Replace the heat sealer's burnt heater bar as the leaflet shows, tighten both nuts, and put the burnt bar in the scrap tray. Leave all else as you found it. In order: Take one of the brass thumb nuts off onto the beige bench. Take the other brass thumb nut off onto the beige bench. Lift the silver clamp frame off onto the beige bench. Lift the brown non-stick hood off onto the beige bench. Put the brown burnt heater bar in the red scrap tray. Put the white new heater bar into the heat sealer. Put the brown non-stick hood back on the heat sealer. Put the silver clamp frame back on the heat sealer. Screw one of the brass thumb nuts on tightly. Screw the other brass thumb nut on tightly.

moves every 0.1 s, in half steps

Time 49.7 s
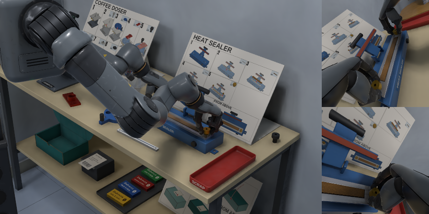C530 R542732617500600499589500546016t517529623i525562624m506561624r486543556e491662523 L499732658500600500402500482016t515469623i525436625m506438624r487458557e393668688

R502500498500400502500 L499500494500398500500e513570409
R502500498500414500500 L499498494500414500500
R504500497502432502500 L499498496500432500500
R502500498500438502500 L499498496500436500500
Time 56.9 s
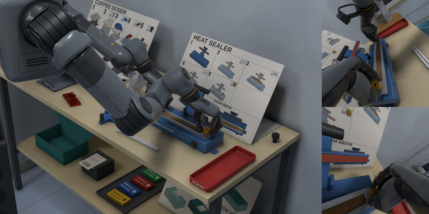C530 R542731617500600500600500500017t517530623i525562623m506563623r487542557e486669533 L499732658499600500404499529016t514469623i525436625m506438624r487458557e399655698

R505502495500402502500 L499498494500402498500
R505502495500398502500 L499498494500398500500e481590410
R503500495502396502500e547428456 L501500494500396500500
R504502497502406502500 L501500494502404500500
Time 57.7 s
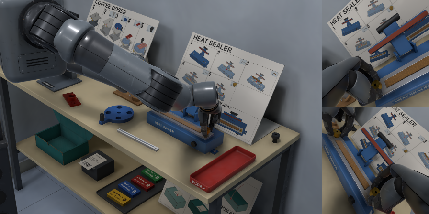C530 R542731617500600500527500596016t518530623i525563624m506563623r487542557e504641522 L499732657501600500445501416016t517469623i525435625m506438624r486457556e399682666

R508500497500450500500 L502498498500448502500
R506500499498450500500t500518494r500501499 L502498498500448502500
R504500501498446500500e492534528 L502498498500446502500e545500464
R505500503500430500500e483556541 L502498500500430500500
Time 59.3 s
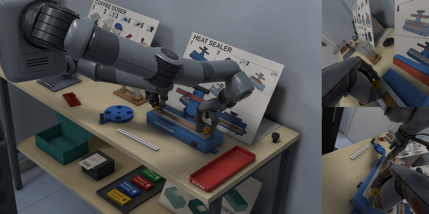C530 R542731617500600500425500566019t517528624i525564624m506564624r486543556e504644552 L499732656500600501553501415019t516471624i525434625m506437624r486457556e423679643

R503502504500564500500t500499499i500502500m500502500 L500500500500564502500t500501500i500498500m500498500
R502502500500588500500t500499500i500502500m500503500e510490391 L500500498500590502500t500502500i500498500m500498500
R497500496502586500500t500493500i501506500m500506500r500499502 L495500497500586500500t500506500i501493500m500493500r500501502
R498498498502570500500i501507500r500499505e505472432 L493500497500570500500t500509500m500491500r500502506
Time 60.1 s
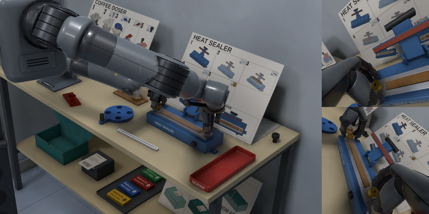C530 R543731617500600499514501599036t517521623i526573624m506573625r487541563e507637525 L499732657500600501457501410036t516480624i526427625m506427624r487460564e403682664

R496500499502548500500r500499503 L498498500500548500500r500500502
R498500500502550498500 L498498500500548500500
R500502502500566498500 L500500500500566500500
R500502502500588500500 L500502502500588500500
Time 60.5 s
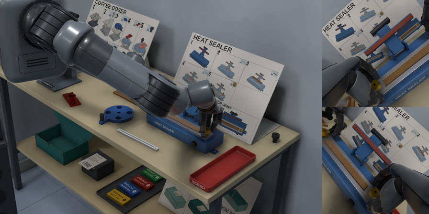C530 R542731617499600500553501585036t517520623i526573624m506573625r487540566e500649519 L499732656500600501424501435036t516480624i526427625m506427624r487460566e396678675

R504500499500604498500e446584515 L498500502500602500500e475434591
R504500497499610496500 L498500502498608500500
R502500500499608496500e462560561 L500500502498606500500
R502504498500602498500 L502500500498600500500
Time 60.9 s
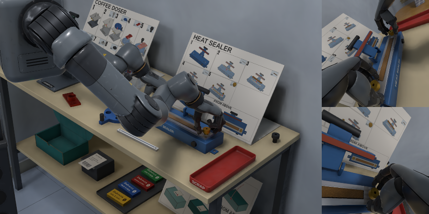C530 R543731617500600501597500522036t517520623i526573624m506573625r487540566e489665527 L499733657500600501400500509036t516480624i526427625m506427624r487460566e395662694

R502502498498594500500 L502498502498590500500
R500504498498578500500 L503498506498574500500
R498502498498564500500e487510567 L503498506498562500500
R498502498498560500500 L501498506500558502500
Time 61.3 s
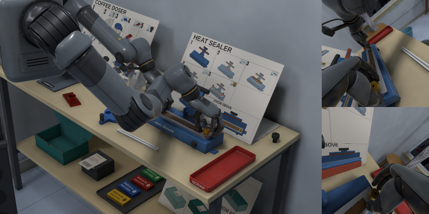C530 R543732616500600501593501463036t517520623i526573624m506573625r487540566e485670542 L499733657501600501423500563036t516480624i526427625m506427624r487460566e410641704

R498500500498562500500 L503498506502558502500
R498500500498564500500 L504498501502564502500e540502485
R498500500498566500500 L504496499500568502500e524540476
R498500500498572500500 L502498500498574502500
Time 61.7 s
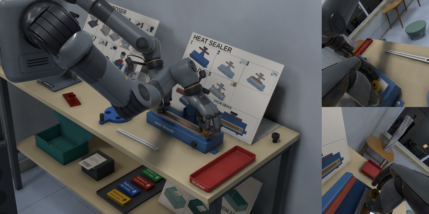C530 R543732616500600501565501424036t517520623i526573624m506573625r487540566e482669558 L500732658501600502460499592036t516480624i526427625m506427624r487460566e419639702

R498498502500586500500 L502498500500588502500
R498500502500586500500e505436601 L504496497500588502500
R498500500498552500500 L504496497501554504500
L502498498
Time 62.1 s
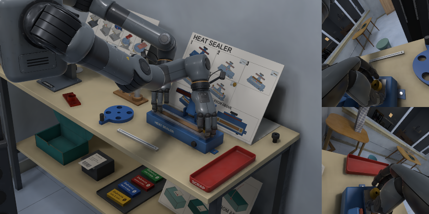C530 R543732617500600500516500401036t517520623i526573624m506573625r487540566e482659576 L500732658501600500513500599036t516480624i526427625m506427624r487460566e429643694

L497498496500502502500
hold
hold
hold
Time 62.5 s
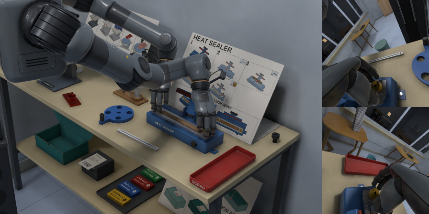C530 R542731617500600500515500401036t517520623i526573624m506573625r487540566e482659576 L500732657500600500514500599036t516480624i526427625m506427624r487460566e430643693

Rt500501500m500499500 Lt500498500i500503500
Rt500507500i500495501m500493500 Lt500493500i499508500m500506501
Rt500512500i499490500m500488500 Lt500488500m500511501
Ri499489500m500495500 Lt500495500i499507499m500511500
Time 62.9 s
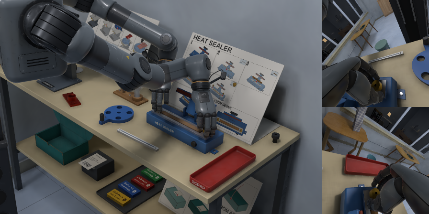C530 R542732617500600500516500401025t517526624i525568625m506567625r487540566e482659576 L500732657500600500514500599024t516473624i525433625m506432625r487460566e430643693

Rt500501500i499494500m500495500 Li499506500
Rt500501499i500501500m500498499 Lt501497499i500503499m500501499
Rt501508498i500498499m500494498r500500499 Lt501489497i500505498m500502498r500500498
Rt501515496i500495498m500493497r500500497 Lt502482495i499508497m500505497r500500497
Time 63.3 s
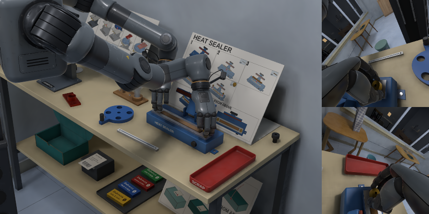C530 R543732617500600500516500401020t517527624i525564624m506563625r487540566e482659576 L500732657500600501514499599018t516472624i525436625m506437624r487460566e430643693

Rt502516496i500494498m500493497 L500500500500498500500t502481494i499509497m500506497
R500500500500470500500t501516495m500492497r500500497 L500500500500468500500i499510497m500507497r500500497
R502500498500428500500i500494499r500500497 L498500498500428500500i499511497r500500497
R499500496500410500500t501516495i500494498m500490496 L498500498500412498500t503482494m500507497e434486542
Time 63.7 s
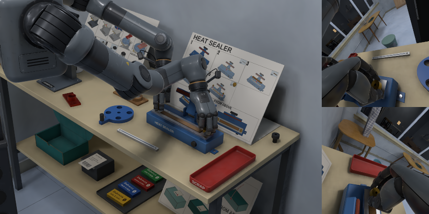C530 R543732617500600500540500408017t517529623i525562624m506563625r487541562e482665567 L500732658500600501488499599016t516470623i525436625m506438623r487460562e424642697

R499500496500414500500t502519494i499493498m500490496r500500497 L498500498500416498500t503481494i499512497m500508497r500500497
R499502496500422500500t502521494m500490496e505526412 L498502498498420500500
R501500496500428500500r500501497 L497502496498426500500r500499497e446504517
R501500496500430500500 L495500497498432498500t504481494
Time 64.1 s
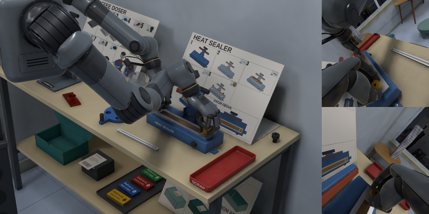C530 R543731617500600500585500447016t518529624i525562624m506562624r487541559e484670548 L500732658499600501434499575016t515470623i525436625m506438623r487459559e413640703

R503500495500432500500 L497500494498434498500e434556491
R503500495500426500500t500520493r500501498 L497500492500428498500i499512496r500499499
R503500493500418500500 L497500492500420498500
R503500493500410500500 L499500492500410498500
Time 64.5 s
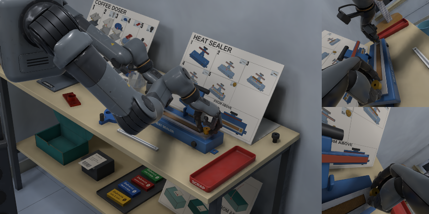C530 R542731617500600500600500501016t518529623i525562624m506562624r487542557e487668532 L499732658500600500404500530016t515470623i525436625m506438624r487458557e398656698

R503502495500404502500e532452428 L499498494500402500500
R505500495500398502500 L499498494500396500500e480590408
R503500495500396502500 L499498494502396500500
R503500495500406500500 L499498496502406500500
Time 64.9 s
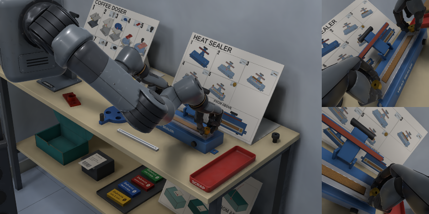C530 R542731617500600499572501569016t518530623i525562624m506562624r486542556e495656520 L499732657500600500410500456016t515469623i525436625m506438624r487458557e393675679

R506500497502426500500 L499498496500424500500e529540430
R506500497502436502500 L499498496500436500500
R506500497500442502500 L501498496500440500500
R508500497498446500500e535434537 L501498496500444500500
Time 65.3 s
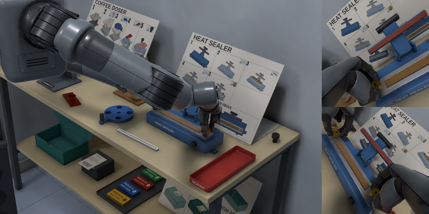C530 R542731617500600500529500596016t518530623i525562624m506562624r486542556e504640522 L499732657500600500444500417016t516469623i525436625m506438624r487458557e399682666

R508500497498450500500e520464535 L501498496502448500500
R506500499500452500500e507498529 L502498498500450502500
R506498499500450500500e494528523 L502498498500450502500e541500467
R506498501500434500500e484550537 L502498500500436502500
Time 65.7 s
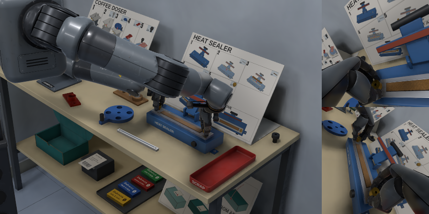C530 R542731617500600500491500600016t518530623i525562624m506563624r486542556e506639528 L499732657501600500479500402016t516469623i525436625m506438624r487458557e406684656

R504500501500416500500t499519494i499492497r500501500 L502498500500418500500
R504500501500412502500 L502498502500412500500e571486437
R505498503498414502500 L502498502498414500500e571478454
R503498504500424500500 L505496503498424500500
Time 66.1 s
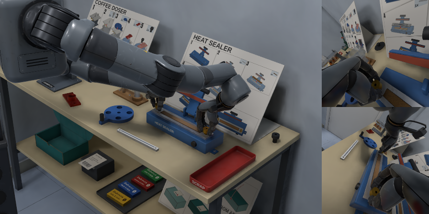C530 R542731617500600500434500575016t518530623i525563624m506563625r486543556e504645546 L499732656501600500541500409016t516470623i525436625m506438624r487458557e420681644

R501498504500454500500 L503498504500454500500e538484463
L502498502
L502498502500498500500
L502498502
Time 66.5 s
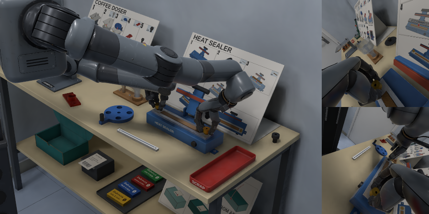C530 R542731617500600500420499561016t517530623i525563624m506563625r486543556e503644556 L499732656500600501559500419016t515470623i525436625m506438624r487458557e425679639

Rt499514496i500494499m500492497 Lt504485496i499509497m500506498r500499500
R501498506500502500500t500505499i500498500m500497499 L502498502500504500500t501495499i500503499m500502499r500499500
R501498506500508500500t500499500i500501500m500501500 L502498502500510500500t500501500i500499500m500499500r500501500e494502515
R501498504500518500500t500499500i500501500 L502498500500520500500t500501500i500499500m500499500r500501500e487506529
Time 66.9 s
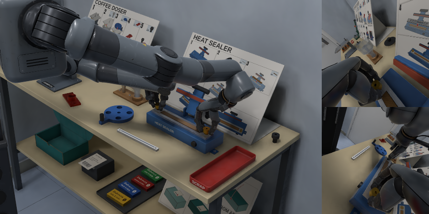C530 R542731617500600500421500562018t517529624i525563624m506563625r486543556e503644555 L499732656500600500558500418017t516471623i525435625m506438624r486457557e424679640

R501500504500534500500t500499500i500502500m500502500 L502498500500534500500t500502500i500499500m500498500
R502500502500564498500t500499500i500502500m500503500 L500500500500564500500t500502500i500498500m500498500
R502500500502588498500t499495500i501506500m500507500r500499502 L498500498500590500500t500505500i501495500m500494500r500500502
R499500496502588500500t499493500i501509500m500508500r500499505e505486400 L495500497502588502500t501507500i501493500m500491500r500501505e433512570
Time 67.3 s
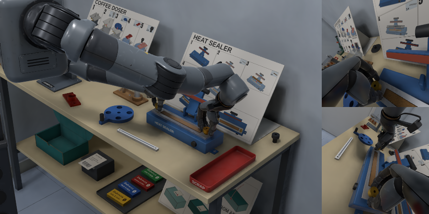C530 R543731618500600499449501586023t518527624i525566624m506566625r486543556e505645537 L500732657500600500524500403023t515473623i525433625m506434624r487458557e415682650

R498498498502572500500i501507500r500499505 L495500497502572500500r500502506
R500500500502566500500t500497500i500503500r500499505 L498502500500566500500m500496500r500501506e449500547
R500502500502564500500r500499505e497490456 L500502502500564500500r500500505
R500500500502560500500r500499504e483520460 L498500500500560500500
